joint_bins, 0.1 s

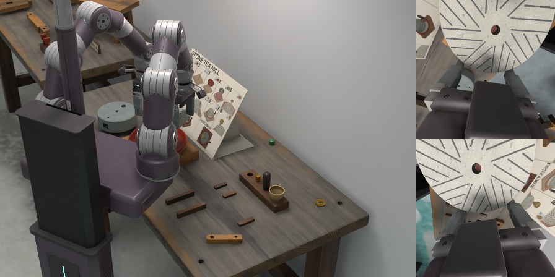R joints -19 22 20 98 1 40 -71, 435 -57 211, 0 1 -100, 100 -1 0, 94. L joints -13 20 22 98 1 41 -78, 438 99 216, -1 -1 -100, -100 1 1, 94. Torso joints 757. Base. Camera -1222 -1043 1395, 74 39 -55, 47 -88 0

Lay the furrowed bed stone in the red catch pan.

128 128 128 128 128 128 128 255 128 128 128 128 128 128 128 255 128 130 128 131
